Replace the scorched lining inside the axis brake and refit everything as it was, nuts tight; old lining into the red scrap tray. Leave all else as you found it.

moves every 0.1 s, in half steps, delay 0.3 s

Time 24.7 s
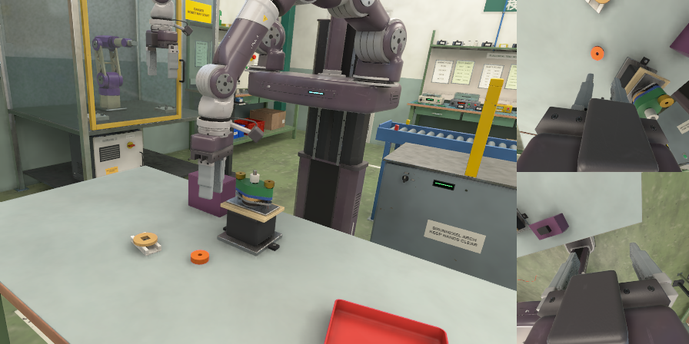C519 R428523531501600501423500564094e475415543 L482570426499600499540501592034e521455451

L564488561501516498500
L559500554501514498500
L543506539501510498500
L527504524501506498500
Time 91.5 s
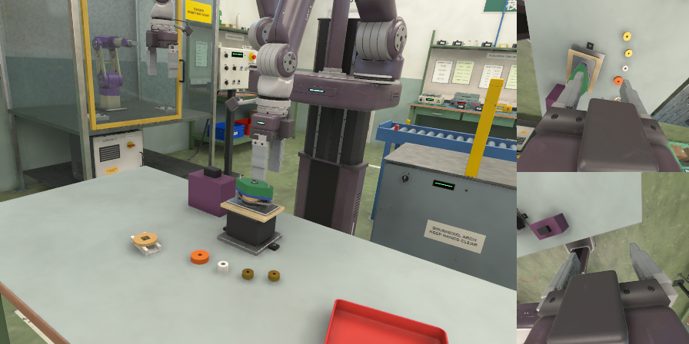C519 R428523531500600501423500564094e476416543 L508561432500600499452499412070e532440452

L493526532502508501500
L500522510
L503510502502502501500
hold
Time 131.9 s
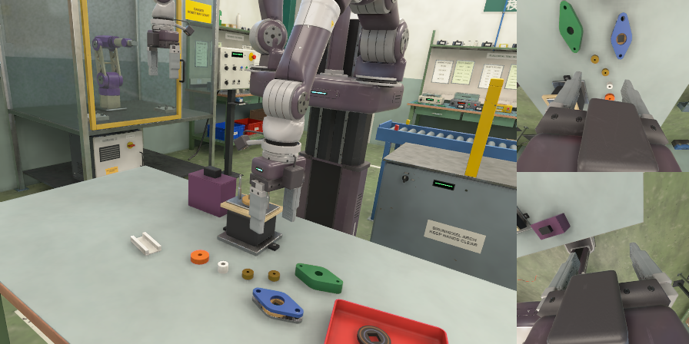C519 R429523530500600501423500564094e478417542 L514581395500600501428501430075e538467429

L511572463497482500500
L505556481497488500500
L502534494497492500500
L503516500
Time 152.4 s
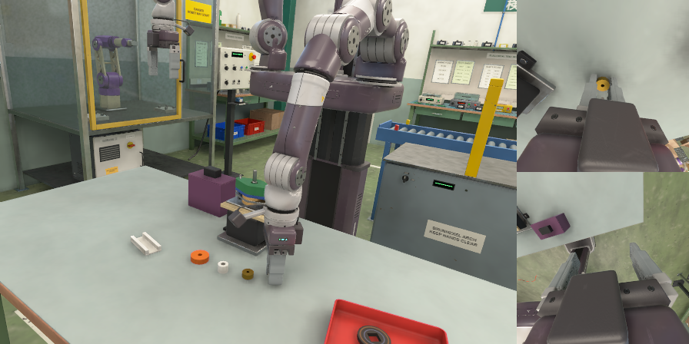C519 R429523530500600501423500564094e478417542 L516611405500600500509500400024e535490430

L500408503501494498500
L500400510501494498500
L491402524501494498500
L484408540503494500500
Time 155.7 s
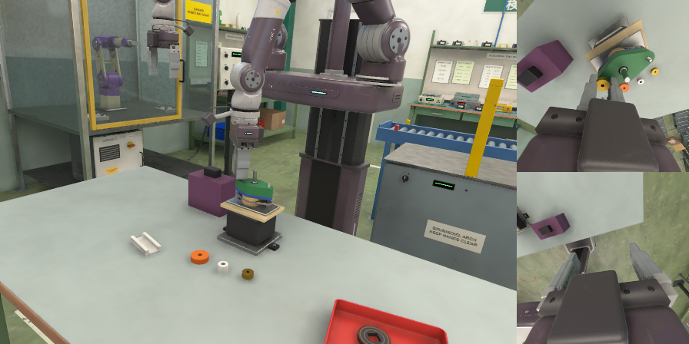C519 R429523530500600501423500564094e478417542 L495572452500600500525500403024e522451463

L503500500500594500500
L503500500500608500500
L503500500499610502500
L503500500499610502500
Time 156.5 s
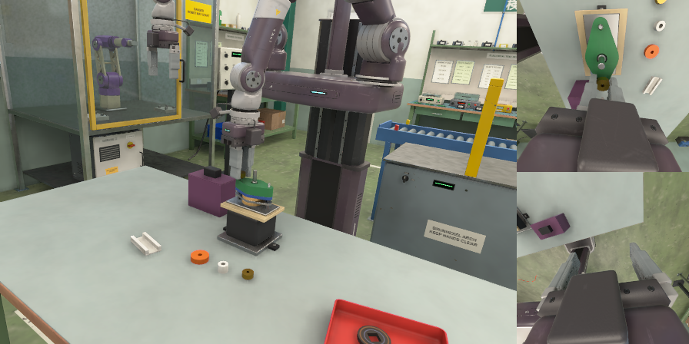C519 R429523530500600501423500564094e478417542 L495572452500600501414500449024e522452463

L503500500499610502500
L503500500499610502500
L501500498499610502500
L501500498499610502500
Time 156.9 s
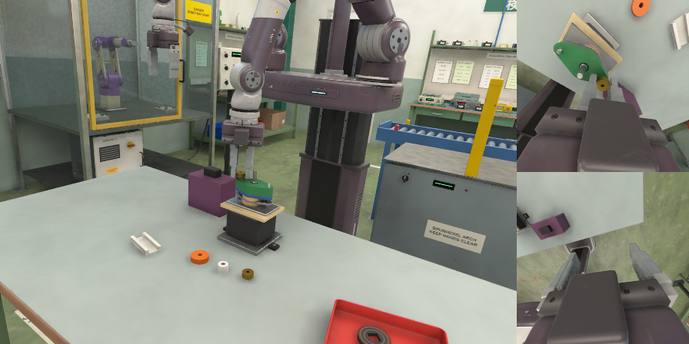C519 R429523530500600501423500564094e478417542 L495572452500600501404500528024e522452463

L501500498499610502500
L501500498499610502500
L501500498499612502500
L501500498499610502500
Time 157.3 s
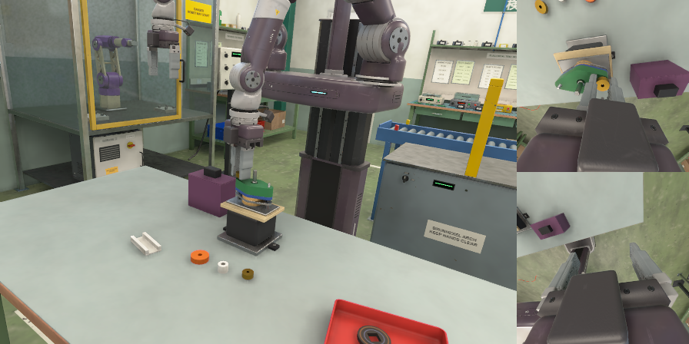C519 R429523530500600501423500564094e478417542 L495572452501600501456500590024e522452463

L503500500499610502500
L503500500499610502500
L502500501499612502500
L502500501499610502500
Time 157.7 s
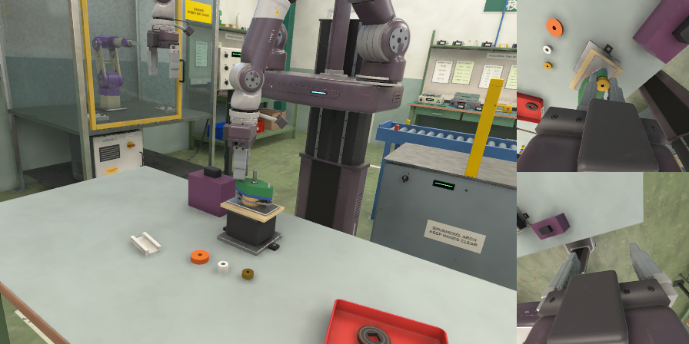C519 R429523530500600501423500564094e478417542 L495572452501600501538499593024e522452463

L502500501499610502500
L503500500499610502500
L503500500499610502500
L503498500499610502500
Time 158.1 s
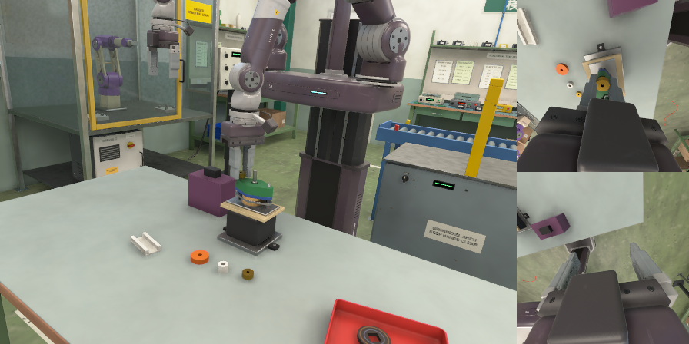C519 R429523530500600501423500564094e478417542 L495572452501600500594499534024e522452463

L503498500499610502500
L503498500499610502500
L503498500499602502500
L503498500500564503500
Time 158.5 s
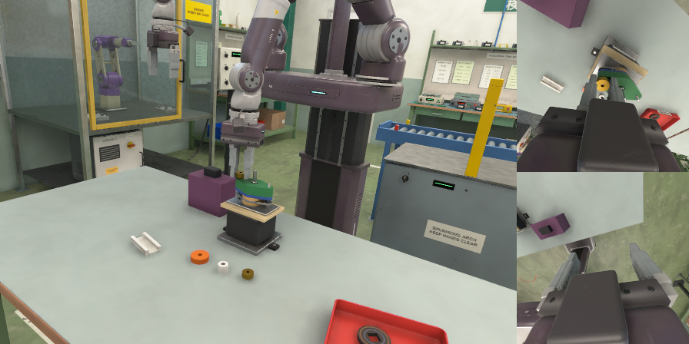C519 R429523530500600501423500564094e478417542 L495572452501600500588499453024e522452463

L503498500500522503500
hold
hold
L503498500502498501510
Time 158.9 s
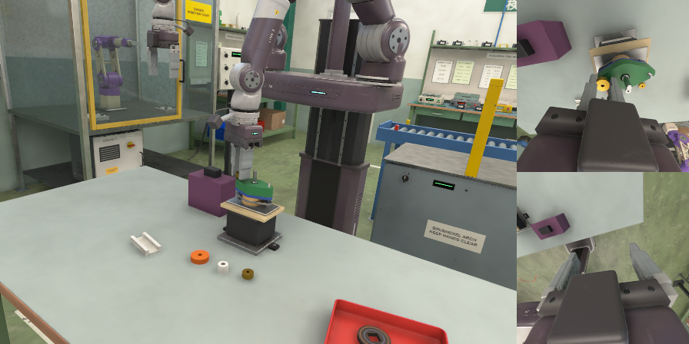C519 R429523530500600501423500564094e478417542 L495572452500600500555500417024e522452463

L503498500502488501507
L503498500500450503500
L503498500500410503500
L503498500502394501500
L503498500502390501500
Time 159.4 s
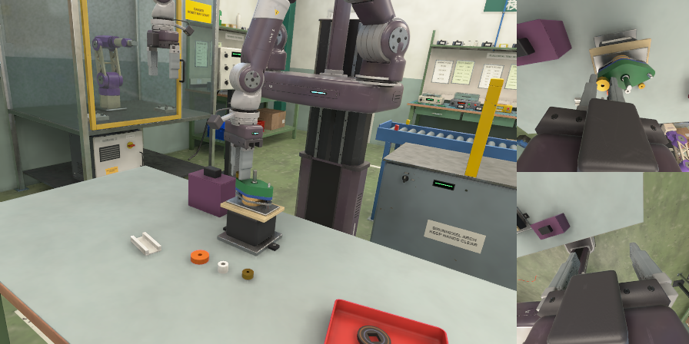C519 R429523530500600501423500564094e478417542 L495572452500600500568500427024e522452463

L502500501502390501500
L502500501502390501500
L502498501500388500500
L502498501500390500500
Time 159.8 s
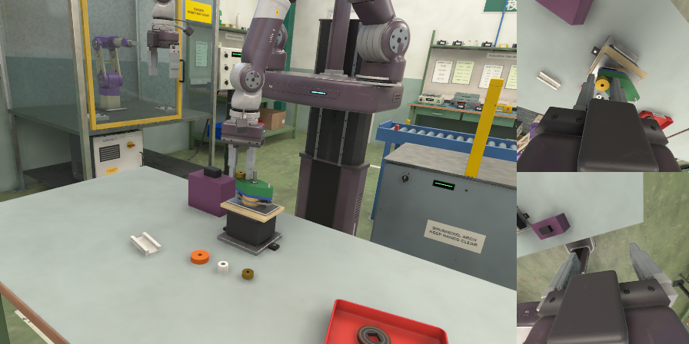C519 R429523530500600501423500564094e478417542 L495573452500600500600500499031e522452463

L503498500500390500500
L503498500500390500500
L503498500502390501500
L502498501502392501500
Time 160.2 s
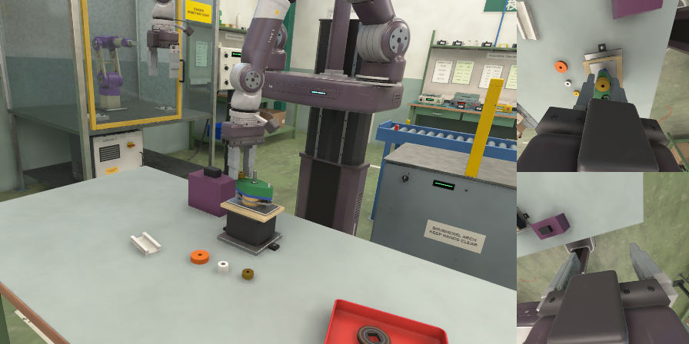C519 R429523530500600501423500564094e478417542 L495573452500600500567500574031e522452463

L503500500500390500500
L503500500500390500500
L502498501502390501500
L502498501502390501500
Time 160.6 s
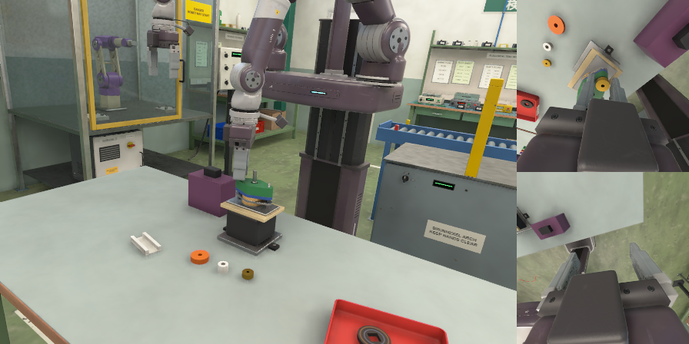C519 R429523530500600501423500564094e478417542 L495573451500600500491500600031e522452463

L504498501502390501500
L504498501502390501500
L503498500500390500500
L503498500500390500500
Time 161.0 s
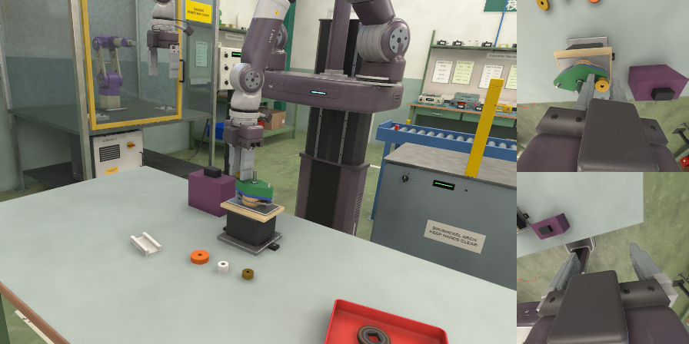C519 R429523530500600501423500564094e478417542 L495573452500600500420500560031e522452463

L502498501502390501500
L503498500502390501500
L503500500500390500500
L503500500500390500500
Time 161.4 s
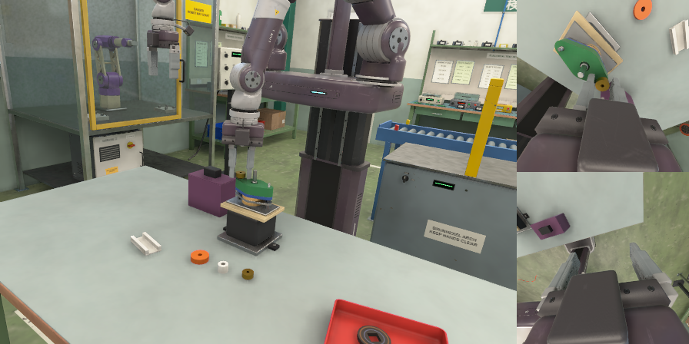C519 R429523530500600501423500564094e478417542 L495572452500600500402500481031e522452463

L502498501502392501500
L502498501502390501500
L503498500500390500500
L503498500500396500500
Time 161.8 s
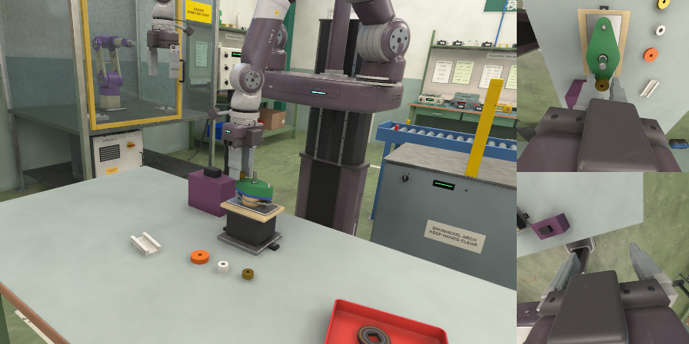C519 R429523530500600501423500564094e478417542 L495573452500600500448500415031e522452463

L504498501500426500500
L504498501500458500482
L503500500500484500500
L503500500499500502500
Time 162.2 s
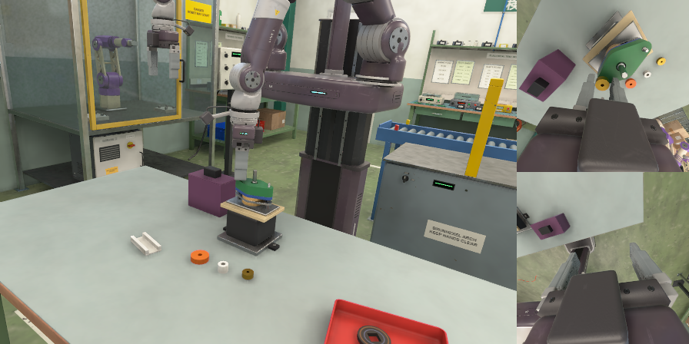C519 R429523530500600501423500564094e478417542 L495572452500600500517500402031e522452463

L503500500499512502500
L503500500500526500500
L503500500500560500500
L503500500500592500500
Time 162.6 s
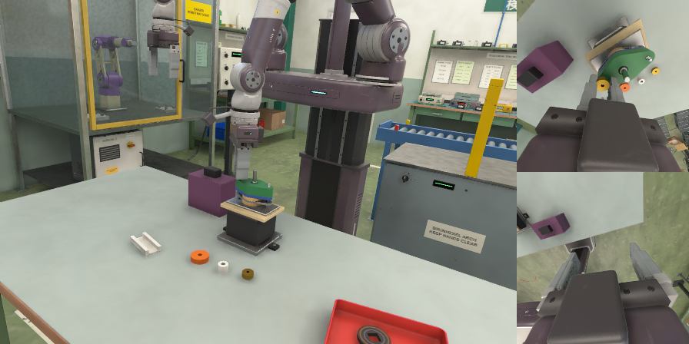C519 R429523530500600501423500564094e478417542 L495572452500600500521500402024e522452463

L503500500498608499500
L503500500497612500500
L503500500497612500500
L503498500497610500500
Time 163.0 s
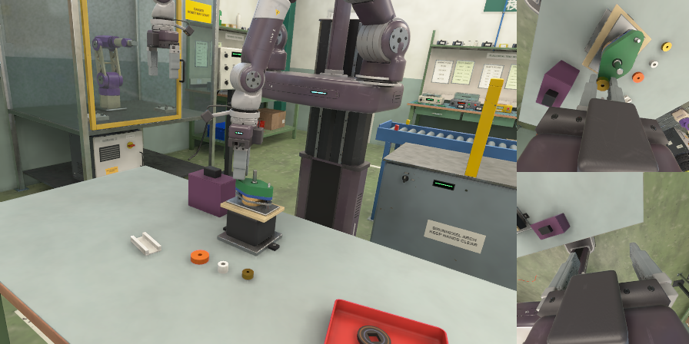C519 R429523530500600501423500564094e478417542 L495572452500600501462500408024e522452463

L503498500497610500500
L503498500499612502500
L503498500499610502500
L501498498499610502500
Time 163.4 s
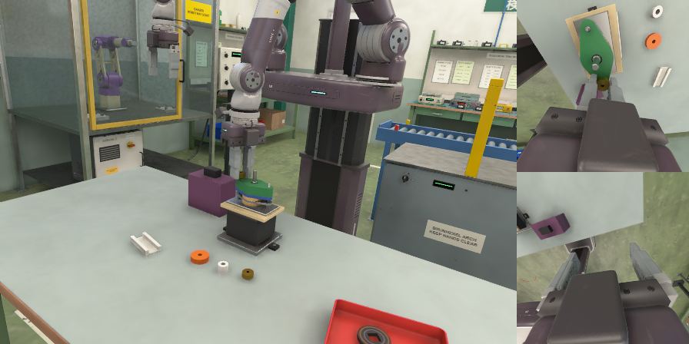C519 R429523530500600501423500564094e478417542 L495572452500600501406501467024e522452463

L501498498499610502500
L501498498499612502500
L501498498499610502500
L501498498499610502500
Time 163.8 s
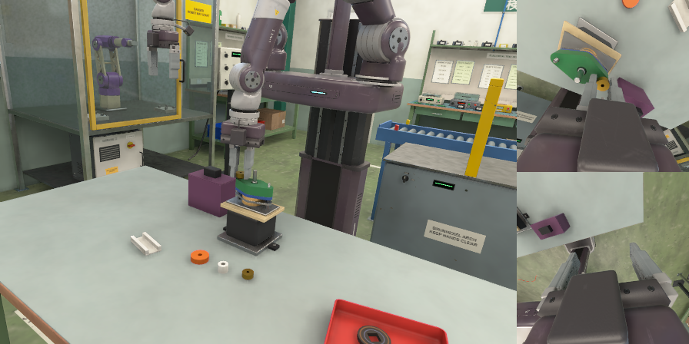C519 R429523530500600501423500564094e478417542 L495573452501600501412500548024e522452463

L501498498499610502500
L501498498499610502500
L501498498499610502500
L500498500499610502500
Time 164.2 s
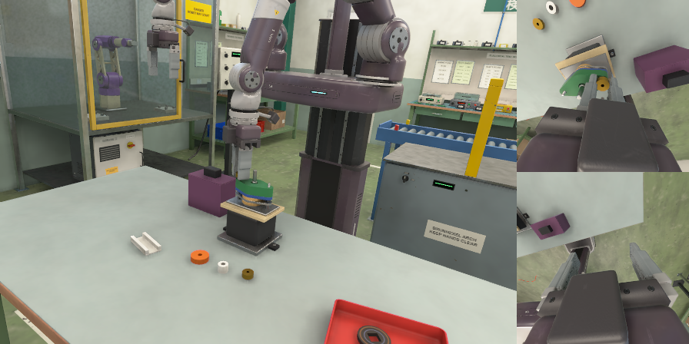C519 R429523530500600501423500564094e478417542 L495573452501600500476500597024e522452463

L502498501499610502500
L502498501500610503500
L502498501500610503500
L503498500499612502500
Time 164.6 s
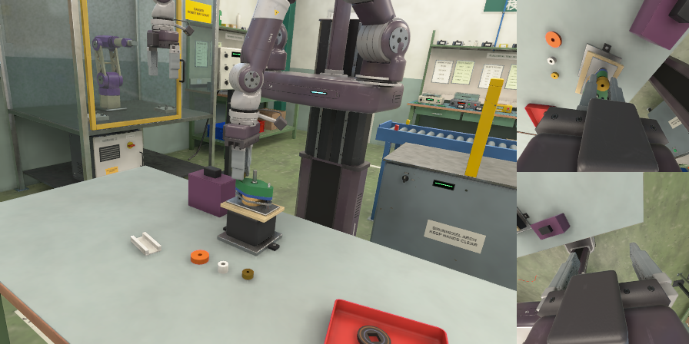C519 R429523530500600501423500564094e478417542 L495573452501600500556499583024e522452463

L503498500499612502500
L503498500499610502500
L503498500499610502500
L502498501499610502500
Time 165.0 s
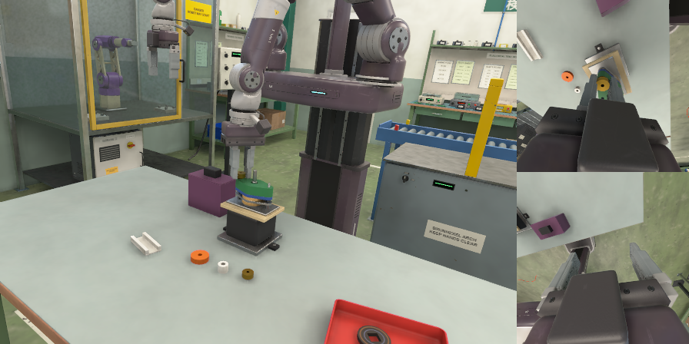C519 R429523530500600501423500564094e478417542 L495573452501600500599499513024e522452463

L502498501499610502500
L503498500499602502500
L503498500499564502500
L503498500499524502500
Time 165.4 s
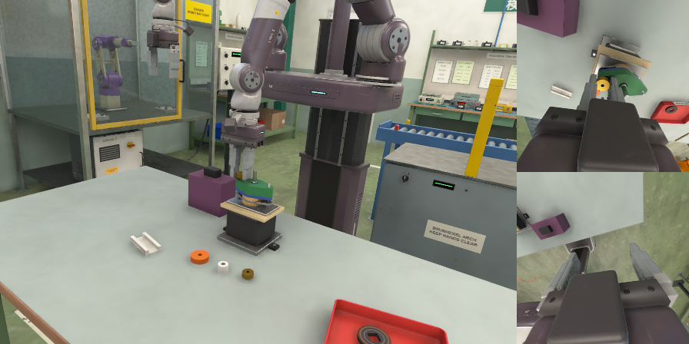C519 R429523530500600501423500564094e478417542 L495573452501600500577500436024e522452463

hold
hold
L503498500499498502510
L503498500499488502508
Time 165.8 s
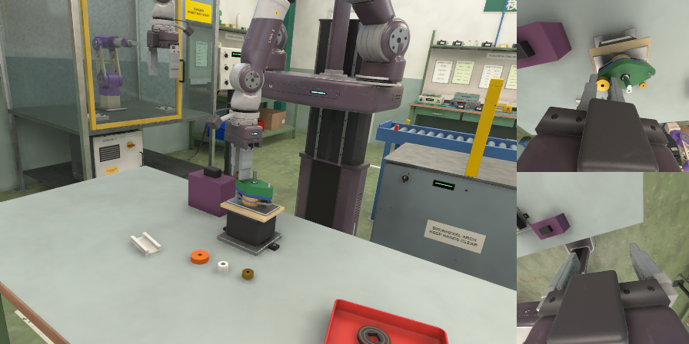C519 R429523530500600501423500564094e478417542 L495573452501600500555500417024e522452463

L503498500500450503500
L502498501502412501500
L502498501500394500500
L503498500500392500500
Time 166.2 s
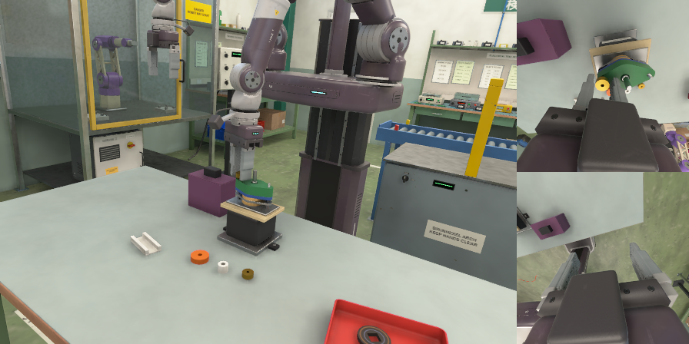C519 R429523530500600501423500564094e478417542 L495573452500600500568500427032e522452463

L503498500502388501500
L503498500502388501500
L503498500500390500500
L502498501500390500500
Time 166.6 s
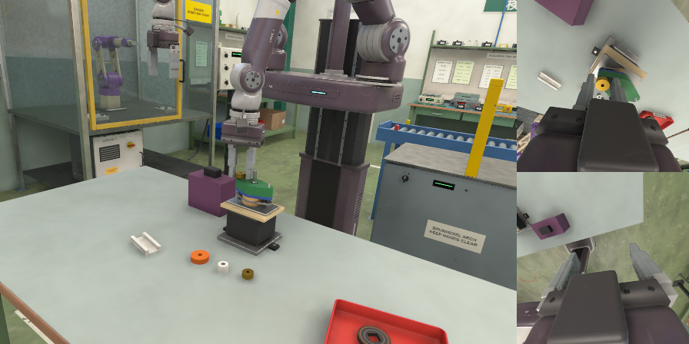C519 R429523530500600501423500564094e478417542 L495572452500600500600500499032e522452463

L502500501500390500500
L503500500502390501500
L503498500502392501500
L503498500502390501500
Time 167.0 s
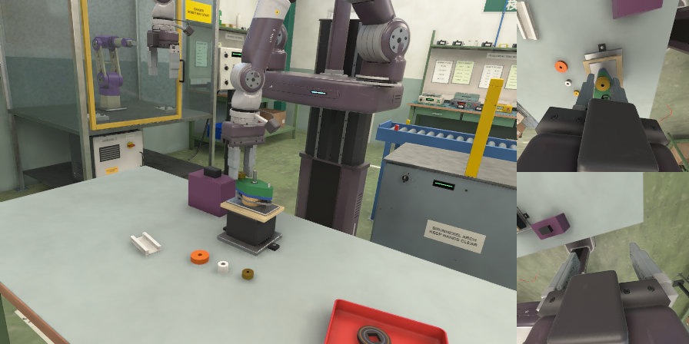C519 R429523530500600501423500564094e478417542 L495573452500600500567500574032e522452463

L502498501502390501500
L503498500501390498500
L503498500501388498500
L502498501502390501500
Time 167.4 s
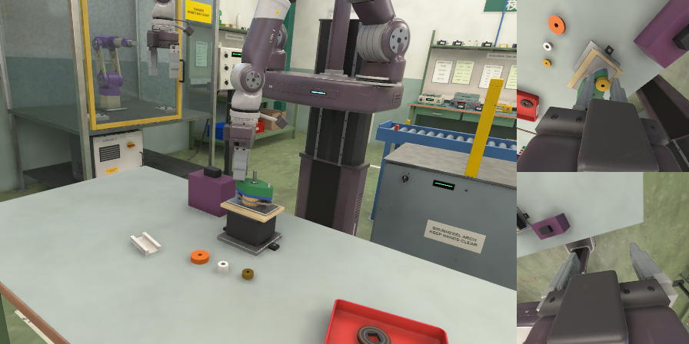C519 R429523530500600501423500564094e478417542 L495573452499600500491500600032e522452463

L503500502502390501500
L504500501500390500500
L503498500500390500500
L503498500502390501500
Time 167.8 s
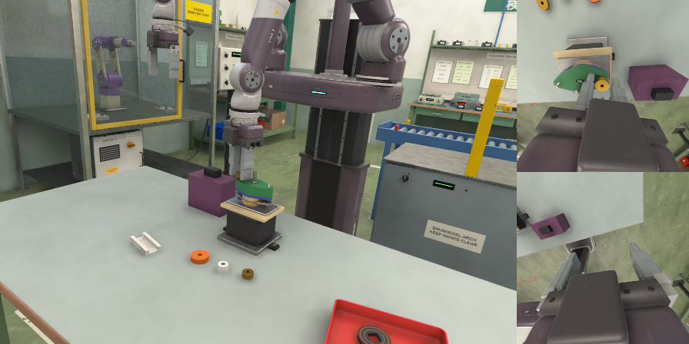C519 R429523530500600501423500564094e478417542 L495573452500600500420500560032e522452463

L503498500502392501500
L503498500500390500500
L503498500500390500500
L503498502502390501500
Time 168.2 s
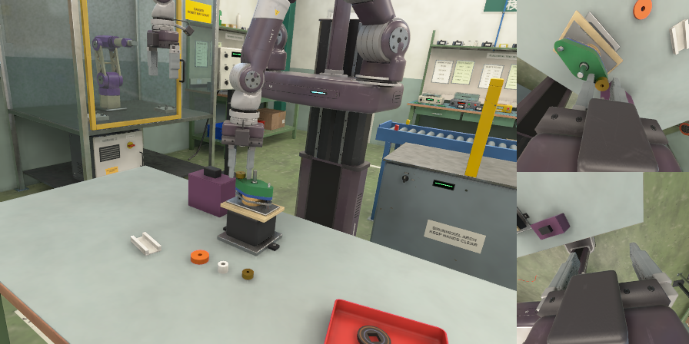C519 R429523530500600501423500564094e478417542 L495573452500600500402500481032e522452463

L503498502502390501500
L503498500500392500500
L503500500500390500500
L503500500500396500500
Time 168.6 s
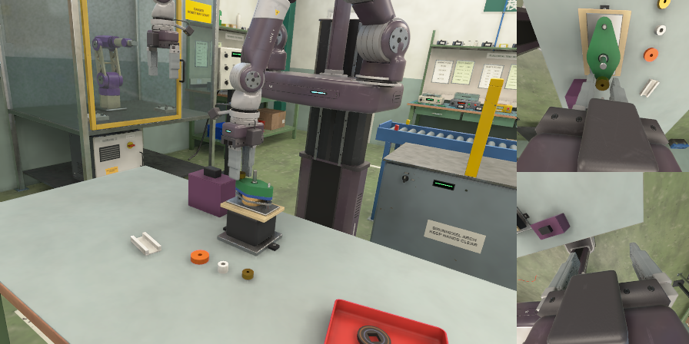C519 R429523530500600501423500564094e478417542 L495572452500600501448501415032e522452463

L503498500500424500500
L503498500500458500481
hold
L503498500499500502500
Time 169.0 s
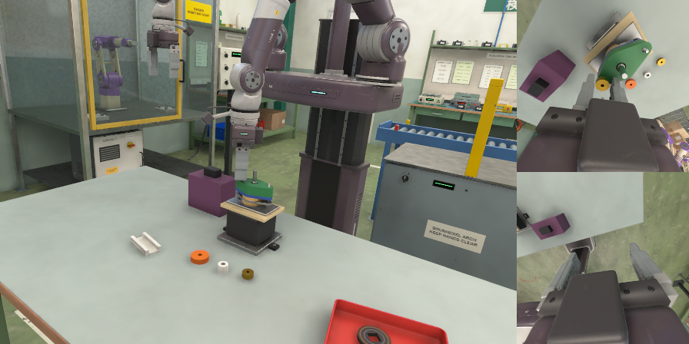C519 R429523530500600501423500564094e478417542 L495573452500600500517500402032e522452463

L503498500499512502500
L503498500500526500500
L503498500500558500500
L503498500500592500500
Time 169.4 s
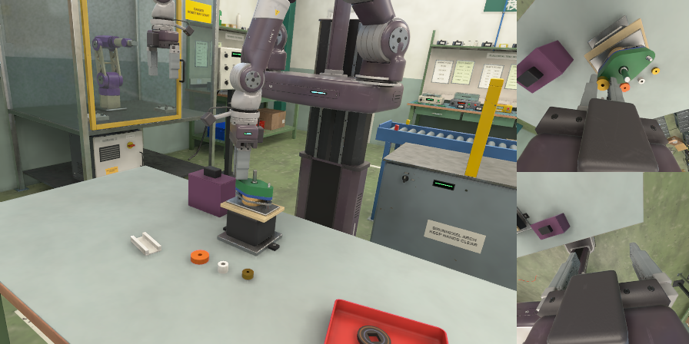C519 R429523530500600501423500564094e478417542 L495572452500600500521500402022e522452463

L503498500498608499500
L503498500497610500500
L503498500497610500500
L503498500497612500500
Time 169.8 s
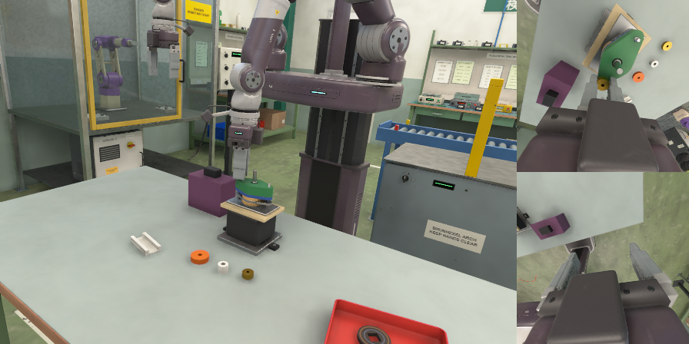C519 R429523530500600501423500564094e478417542 L495573452500600500461500408022e522452463

L503498500497610500500
L503498500499610502500
L501498498499610502500
L501498498499610502500
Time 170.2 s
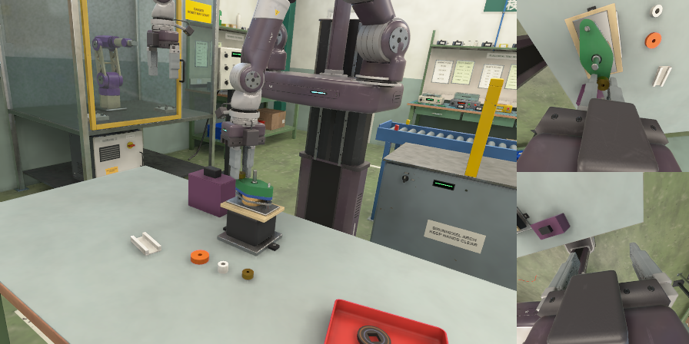C519 R429523530500600501423500564094e478417542 L495573452500600500406500467022e522452463

L501498498499610502500
L501498498499610502500
L501498498499610502500
L501498498499610502500
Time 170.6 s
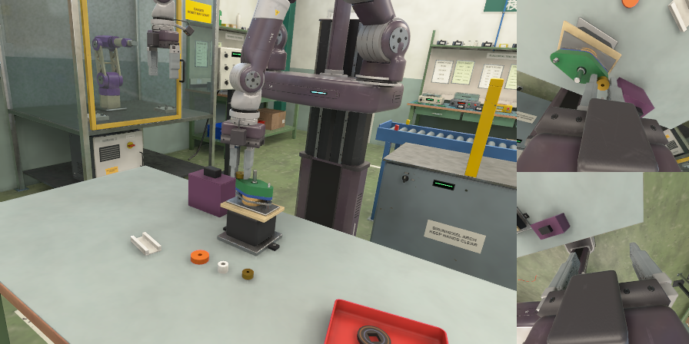C519 R429523530500600501423500564094e478417542 L495573452501600501412500548022e522452463

L501498498499610502500
L501498498499612502500
L500498500499610502500
L500498500499610502500
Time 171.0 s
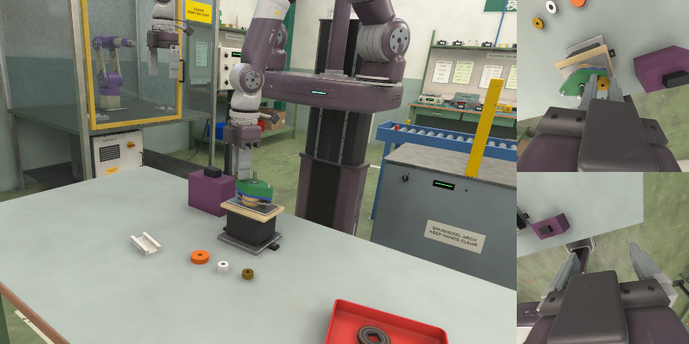C519 R429523530500600501423500564094e478417542 L495573452501600501477500597022e522452463

L500498500499608502500
L500498500499610502500
L500498500499610502500
L502498501499610502500
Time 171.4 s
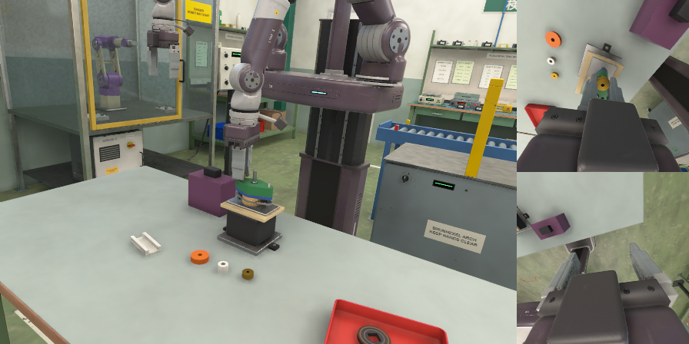C519 R429523530500600501423500564094e478417542 L495573452501600500556499583022e522452463

L502498501499612502500
L502498501499612502500
L502498501499612502500
L502498501499610502500
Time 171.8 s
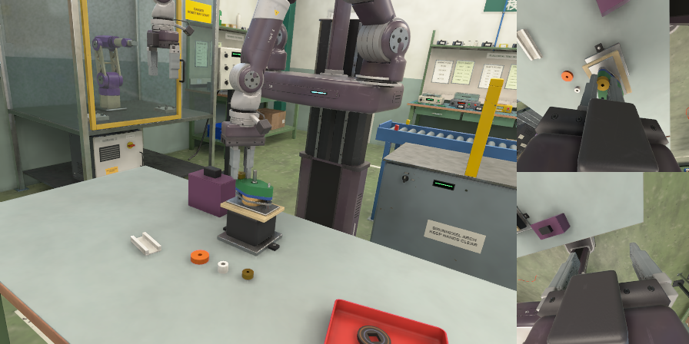C519 R429523530500600501423500564094e478417542 L495573452501600500599499514022e522452463

L502498501499608502500
L502498501499604502500
L502498501502564501500
L503498500502524501500
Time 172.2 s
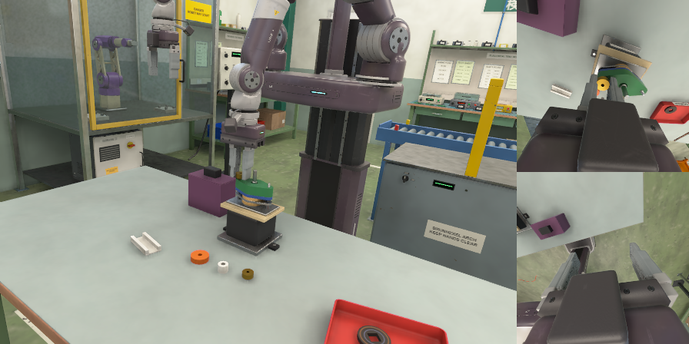C519 R429523530500600501423500564094e478417542 L495573452501600500577499436022e522452463

hold
hold
L503498500500500500514
hold
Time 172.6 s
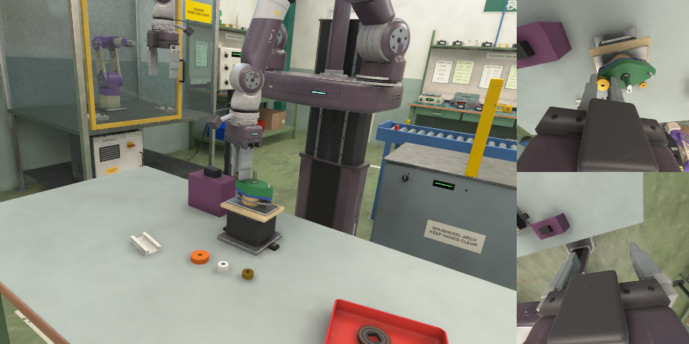C519 R429523530500600501423500564094e478417542 L495573452500600500555500417022e522452463

hold
hold
L503496502
L503486502
L503474500500498503500
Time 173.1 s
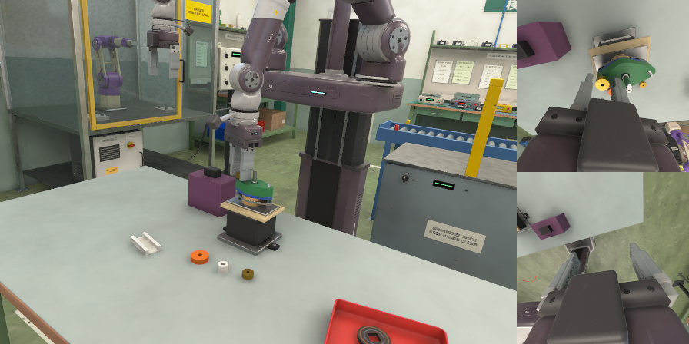C519 R429523530500600501423500564094e478417542 L495573451501600500555500417036e522452463

L503456492500492503500
L507446485500482500510
L510460462501456498500
L514484440501428498500
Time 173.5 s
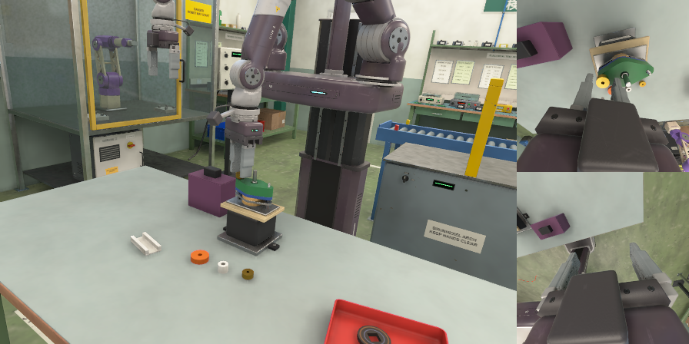C519 R429523530500600501423500564094e478417542 L495569451499600500556500417036e524447464

L514496427500414500500
L516502424500408500500
L517510427500408500500
L516518431500408500500
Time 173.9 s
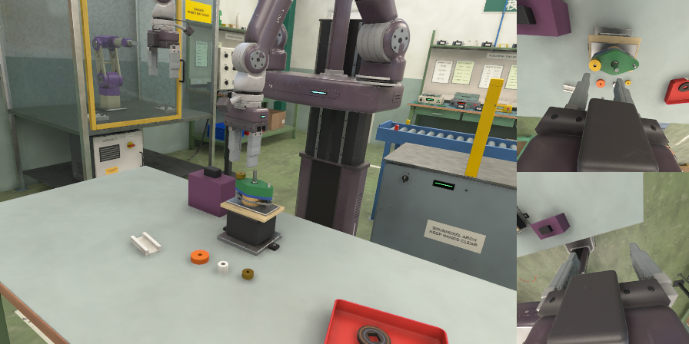C519 R429523530500600501423500564094e478417542 L497562442500600501584500446046e528445458

L513528434498408499500
L513538439498408499500
L513544441499408502500
L512548443499408502500
